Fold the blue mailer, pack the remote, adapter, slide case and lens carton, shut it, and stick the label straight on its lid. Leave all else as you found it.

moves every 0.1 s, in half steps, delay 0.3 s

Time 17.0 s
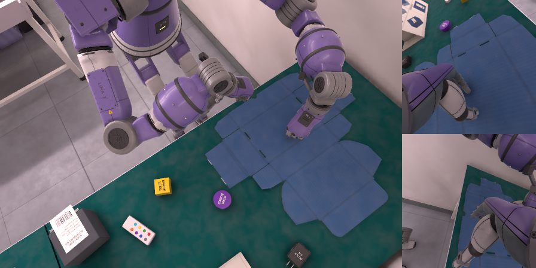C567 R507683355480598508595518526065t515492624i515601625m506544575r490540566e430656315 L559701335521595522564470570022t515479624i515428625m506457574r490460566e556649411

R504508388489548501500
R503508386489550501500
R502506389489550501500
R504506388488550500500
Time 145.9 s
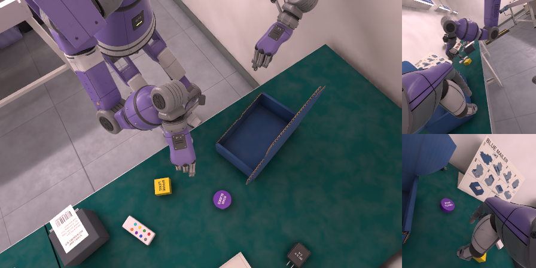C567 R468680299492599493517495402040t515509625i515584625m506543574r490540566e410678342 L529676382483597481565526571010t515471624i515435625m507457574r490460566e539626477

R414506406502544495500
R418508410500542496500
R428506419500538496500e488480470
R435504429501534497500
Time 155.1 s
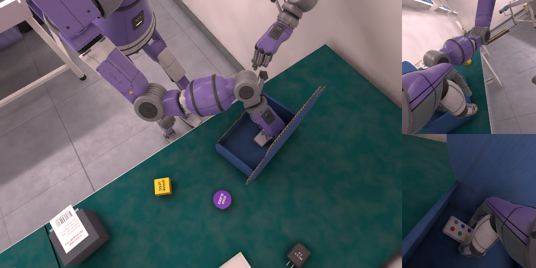C567 R535702332500600501571501429027t515517624i515573625m507545563r490543556e443667346 L529676382483597481565526571010t515471624i515435625m507457574r490460566e539626477

hold
Rm500501502r500500502
hold
hold
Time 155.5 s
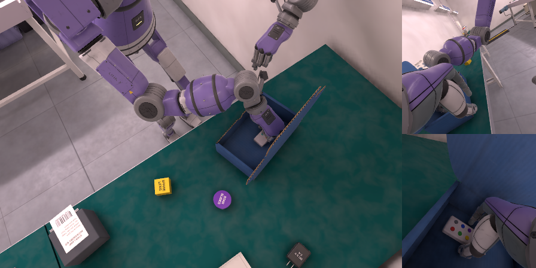C567 R535702332500600501571501429033t515514624i515580625m507543572r490540564e443667346 L529676382483597481565526571010t515471624i515435625m507457574r490460566e539626477

R500472500t500494500i500506500
R500440500
R500412500e519472480
R496400497e520466475
R478410480501496502500e501466456
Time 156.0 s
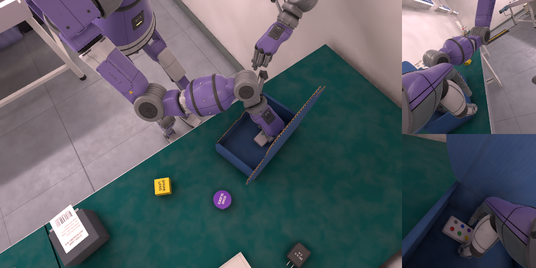C567 R535700332500600501571501429034t515513624i515581625m507544574r490540566e444667346 L529676382483597481565526571010t515471624i515435625m507457574r490460566e539626477

R455428461500490500500e470464425
R427456438500484500500e431474413
R406482422501480502500e405494424
R398490415501478502500e393500438
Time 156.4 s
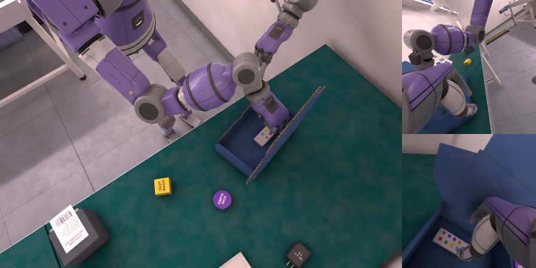C567 R533681331500600501572501430041t515509624i515585625m507544574r490540566e446661340 L529676382482597481565526571010t515471624i515435625m507457574r490460566e539626477

R398492415500478500500
R397492413500478500500
R398494415501480502500
R405492420501480502500
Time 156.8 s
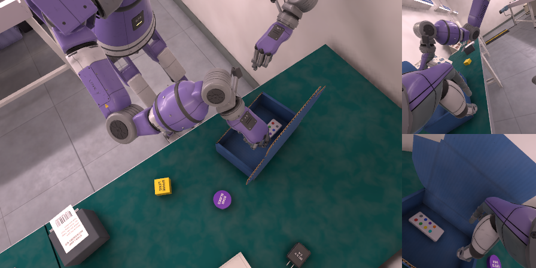C567 R515674315500600500581500441041t515509624i515585625m507544574r490540566e428658323 L529676382482597481565526571010t515471624i515435625m507457574r490460566e539626477

R413494425502482499500
R426494436502486499500
R441494451500488500500
R467498473
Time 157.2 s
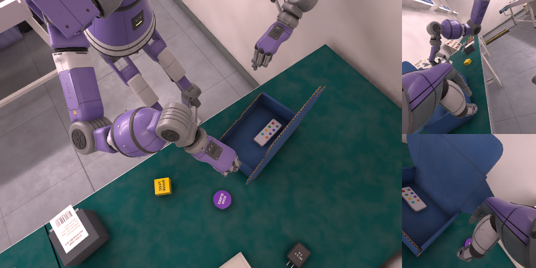C567 R493672296499600500589500455041t515509624i515585625m507544574r490540566e404655315 L529676382483597481565526571010t515471624i515435625m507457574r490460566e539626477

R492500493
hold
hold
B501500500
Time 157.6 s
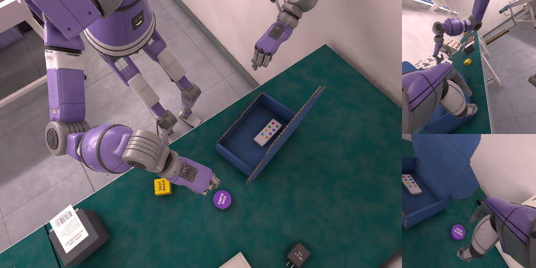C567 R481671286500600500593500463041t515509624i515585625m507544574r490540566e392651313 L529676382483597481565526571010t515471624i515435625m507457574r490460566e539626477

B508496504
B520490510
B533483516
B544478520
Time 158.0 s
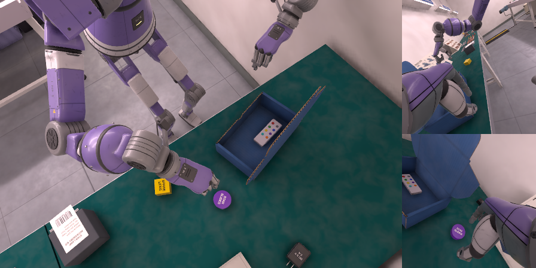C567 R481671286500600500593500462041t515509624i515585625m507544574r490540566e393651313 L529676382483597481565526571010t515471624i515435625m507457574r490460566e539626477

B549475522
B548476522
B543478520
B535483516
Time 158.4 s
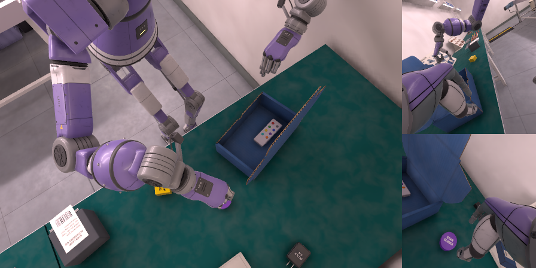C567 R492671275500600500594500467041t515509624i515585625m507544574r490540566e403651298 L536676373484597480562526574010t515471624i515435625m507457574r490460566e542626468

B522489510
hold
hold
hold
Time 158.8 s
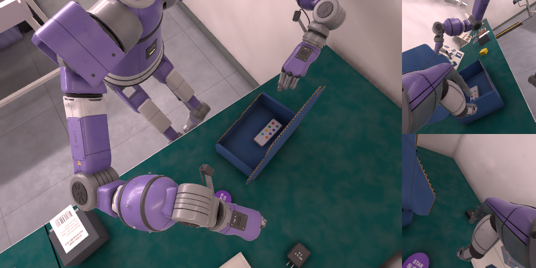C567 R510672259500600500596500472041t515509624i515585625m507544574r490540566e418651278 L547676359485597480557526578010t515471624i515435625m507457574r490460566e547626455

hold
hold
hold
hold
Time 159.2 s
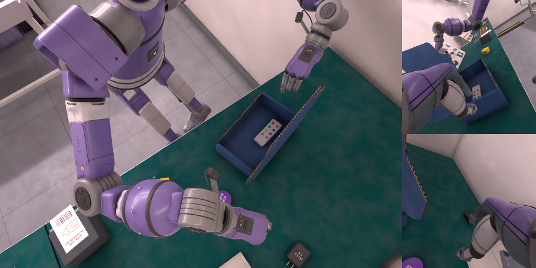C567 R511671258500600500596500473041t515509624i515585625m507544574r490540566e420651275 L548676359485597479557526578010t515471624i515435625m507457574r490460566e547626454

hold
hold
R503502498500502500500
R519506489500508500500
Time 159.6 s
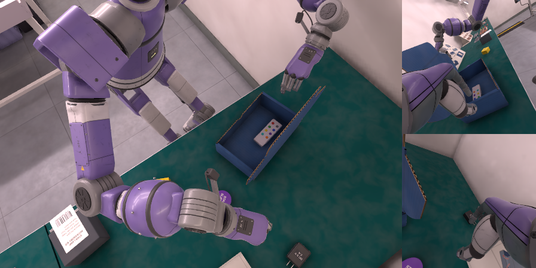C567 R511671258500600500596500473041t515509624i515585625m507544574r490540566e420651275 L548676359485597479557526578010t515471624i515435625m507457574r490460566e547626454

R537510480500516500500
R557516471500524500500
R568520462500530500500
R579522456500534500500
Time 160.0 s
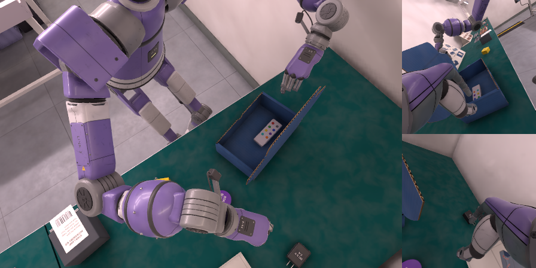C567 R513672257500600500596500470041t515509624i515585625m507544574r490540566e422652276 L548676359485597479557526578010t515471624i515435625m507457574r490460566e547626454

R587524454498536501500
R583524456498536501500
R573522459497532499500
R559518467497526499500
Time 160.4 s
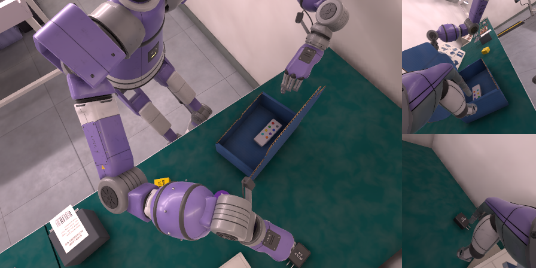C567 R527676249500600501587501451041t515509624i515585625m507544574r490540566e438652278 L548676359485597479557526578010t515471624i515435625m507457574r490460566e547626454

R544512476497520499500
R524506486
R509502495497504499500
hold
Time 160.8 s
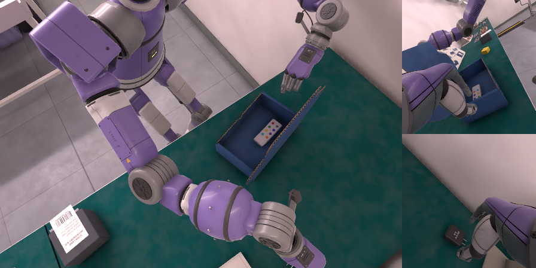C567 R543681241499600502573502432041t515509624i515585625m507544574r490540566e457647283 L548676359485597479557526578010t515471624i515435625m507457574r490460566e547626454

hold
R502528499
R502556499500498500500
R502568499
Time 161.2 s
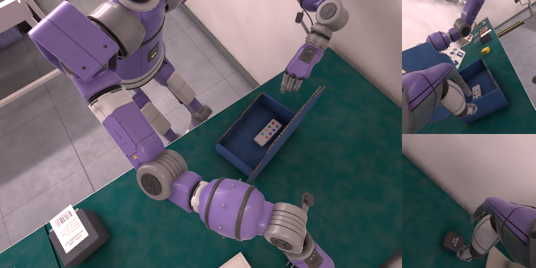C567 R546682239499600501570501428041t515509624i515585625m507544574r490540566e461645284 L548676359485597479557526578010t515471624i515435625m507457574r490460566e547626454

R501568497499498498500
R500560500
R500546500
R500522500
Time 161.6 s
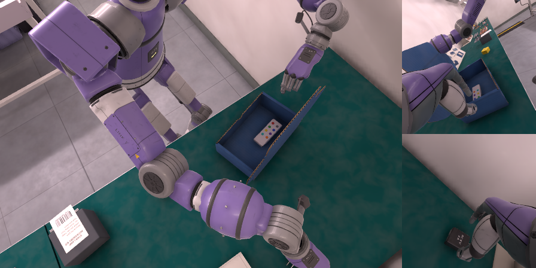C567 R547691239499600501570501429041t515509624i515585625m507544574r490540566e462648286 L548676359485597479557526578010t515471624i515435625m507457574r490460566e547626454

R500508500
hold
Rt500504500i500497500
Rt500507500i500495500
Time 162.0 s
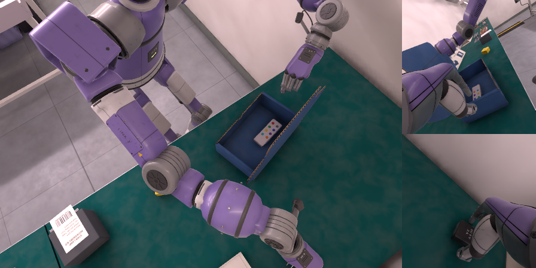C567 R547701239500600500571501429041t515509624i515585625m507544574r490540566e462650288 L548676359485597479557526578010t515471624i515435625m507457574r490460566e547626454

Ri500495500
Rt500504500i500495500
Rt500503500i500495500
Rt500503500i500495500
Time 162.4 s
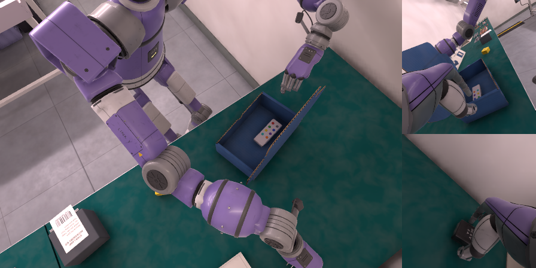C567 R547701239500600500571500429037t515512624i515583625m507544574r490540566e462650289 L548676359485597479557526578010t515471624i515435625m507457574r490460566e547626454

Rt500503500i500495500
Rt500504500i500495500
Rt500504500i500495500
Rt500504500i501500500
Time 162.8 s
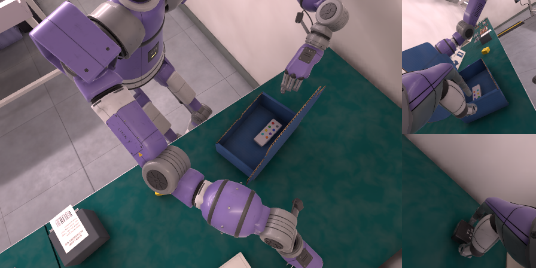C567 R547701239500600500571500429029t515516624i515577625m507544574r490540566e462650288 L548676359485597479557526578010t515471624i515435625m507457574r490460566e547626454

Rt501505499i501494499r500500499
Rt501511498i502487497m500500497r500500497
Rt501516497i502481496
Ri502483496m500500497r500500497
Rt502518496i502483496m500500497r500500497
Rm500500497
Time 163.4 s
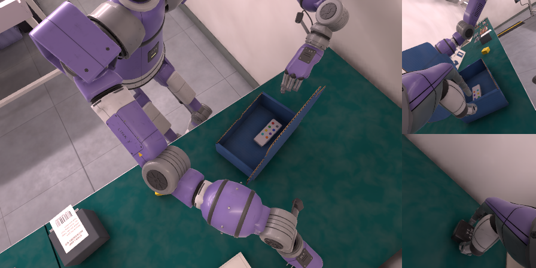C567 R547701239500600500571500429024t515520624i515573625m507544574r490540565e462650288 L548676359485597479557526578010t515471624i515435625m507457574r490460566e547626454

Rm500500497r500500497
R500494500
R500472500m500500497r500501497
R500444500
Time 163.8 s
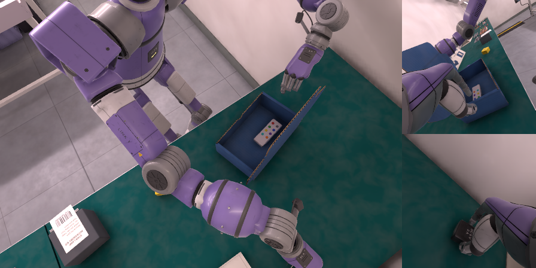C567 R547701239500600500571500429023t515520624i516572625m507544569r490540561e462650288 L548676359485597479557526578010t515471624i515435625m507457574r490460566e547626454

R496418505m500500497r500501498
R489408513501502502500e482482476
R469404531501508502500e465494474
R449410551502512499500m500501499r500501499
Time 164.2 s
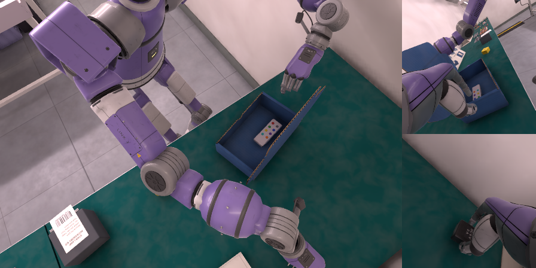C567 R547695238500600500571500429023t515520624i516572625m507544565r490541558e461649287 L548676359485597479557526578010t515471624i515435625m507457574r490460566e547626454

R435414564502514499500
R430416567501514502500
R429420569502516503500
R430420571504516503500
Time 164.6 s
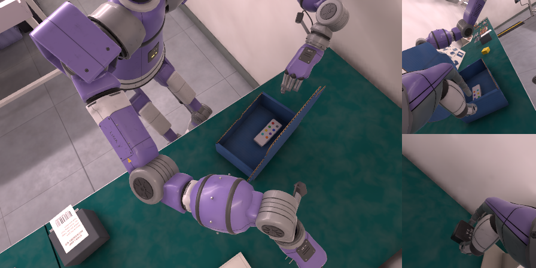C567 R540675245500600500567500426023t515520624i516572625m507544564r490542556e454649282 L548676359485597479557526578010t515471624i515435625m507457574r490460566e547626454

R431422570504516503500
R433418569501514502500e471434456
R436422570501512502500e441368423
R432434575502512503500e438342429
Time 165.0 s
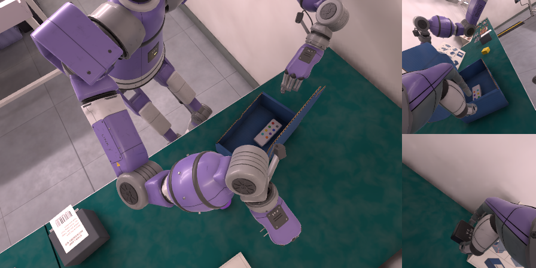C567 R527659258501600500559499419023t515520624i516572625m507545563r490542556e447650280 L548676359485597479557526578010t515471624i515435625m507457574r490460566e547626454

R435462589504508503500e457368460
R447490603e481408483
R458512610504496503500e506436494
R468528607504492503500e524448503
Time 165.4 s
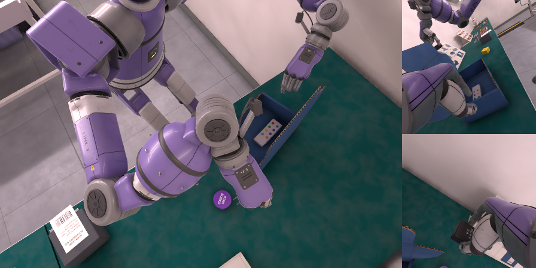C567 R510641275501600499550499414023t515520624i516572625m507545563r490543556e438627268 L548676359485597479557526578010t515471624i515435625m507457574r490460566e547626454

R497552589504492503500e541466507
R529576569504492503500e556480515
R552594549503490501500e557484516
R563600538502490499500e563492522
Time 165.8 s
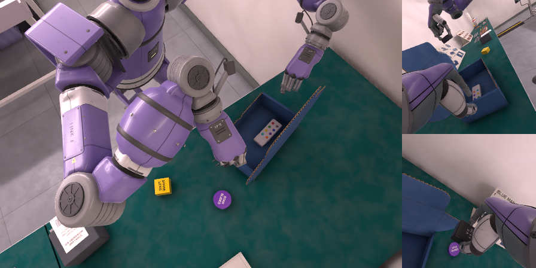C567 R500642298500600499552499414023t515520624i516572625m507545563r490543556e438612266 L548676359485597479557526578010t515471624i515435625m507457574r490460566e547626454

R559594531502492499500e558516523
R554584527500492500500e552536524
R545570523500494500500e541538521
R535554517502494499500e527530515
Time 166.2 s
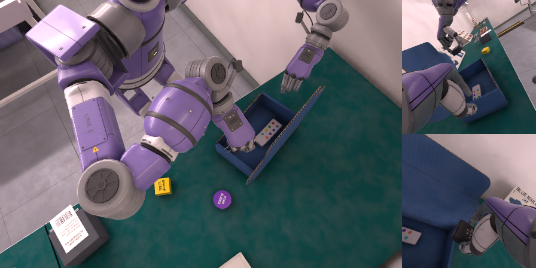C567 R510661310499600500557501418023t515520624i516572625m507545563r490543556e450609270 L548676359485597479557526578010t515471624i515435625m507457574r490460566e547626454

R519530510
hold
hold
R500500500
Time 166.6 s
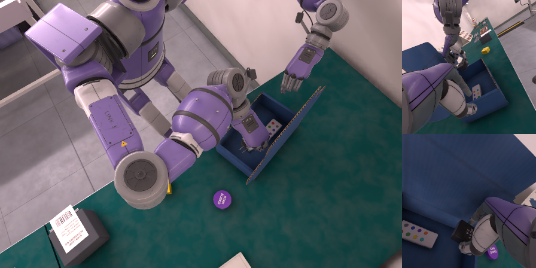C567 R519677315499600501561501421023t515520624i516572625m507545563r490543556e460616274 L548676359485597479557526578010t515471624i515435625m507457574r490460566e547626454

R500504500
R501530502
R501560502
R500576500e505540509
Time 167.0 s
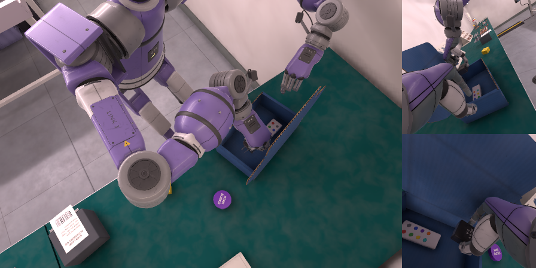C567 R520678315499600501561501421023t515520624i516572625m507545563r490543556e460617275 L548676359485597479557526578010t515471624i515435625m507457574r490460566e547626454

R499580498e503540510
R500568500499500498500e501538511
R500552500t501514497i501486497r500501500e500528509
R500528500t500505499i500495499r500501500
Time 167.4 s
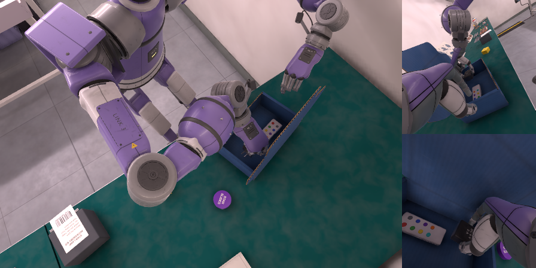C567 R520691315499600501561501421023t515520624i516572625m507545563r490543556e461623276 L548676359485597479557526578010t515471624i515435625m507457574r490460566e547626454

Rt500499500i500501500r500499500
Rt500499500r500499500
Rt500499500i500502500
Rt500498500i500502500
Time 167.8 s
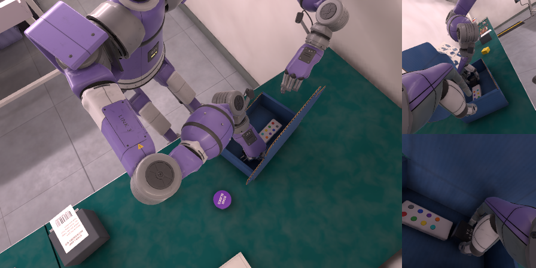C567 R520701315500600500562501421025t515519624i515572625m507545563r490543556e461629278 L548676359485597479557526578010t515471624i515435625m507457574r490460566e547626454

R500500500t500495500i500505500m500500501r500500501
Ri500505500m500499505r500499505
Rt500497500m500500506r500499505
Rm500500506r500499506
Rm500500506r500499505
Rm500499505r500499504
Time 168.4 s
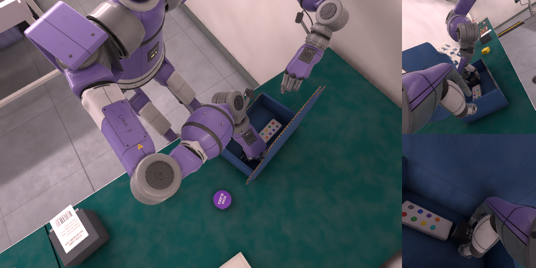C567 R520700315500600500561500421032t515514624i515578625m507545565r490542558e461629278 L548676359485597479557526578010t515471624i515435625m507457574r490460566e547626454

hold
Rr500500501
Rr500500501
R500496500t500498500i500503500 L497498499
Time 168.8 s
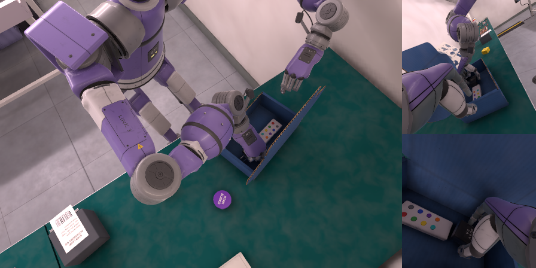C567 R520700315500600500561501421034t515513624i515579625m507544573r490540565e461629278 L548676359485597479557526578010t515471624i515435625m507457574r490460566e547626454

R500474500t500493500i500508500 L484492495
R500448500t500488500i500512500 L465482490
R500420500e498456488 L445472483
R496404497500502500500i500505500e498444488 L433466478
R474408482500512500500e480448481 L425462476
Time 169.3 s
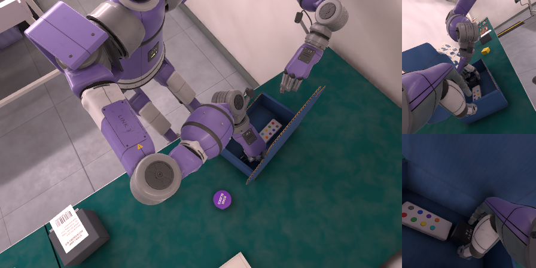C567 R520698315500600500562500421038t515511624i515583625m507544574r490540566e461628277 L546675358485597479557526578010t515471624i515435625m507457574r490460566e547625454

R447426463501526502500e461462476 L423462477
R421448445501538502500e440474470 L431466479
R407466431501544502500e422466466 L447472484
R414472415e397460468 L469484490
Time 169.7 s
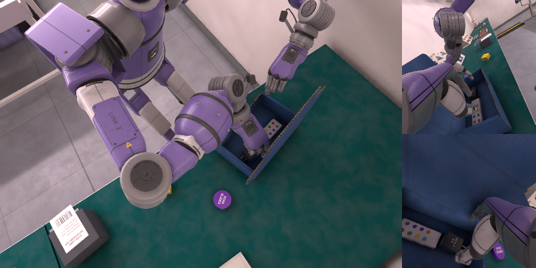C567 R518680314500600500559500419052t515501624i515592625m507544574r490540566e459618274 L533668354485597479557525578010t515471624i515435625m507457574r490460566e548624453

R436474405498500501500e372468471 L489496497
R465484396501472502500e351488480
R492498390501450502500
R515518395500440500500
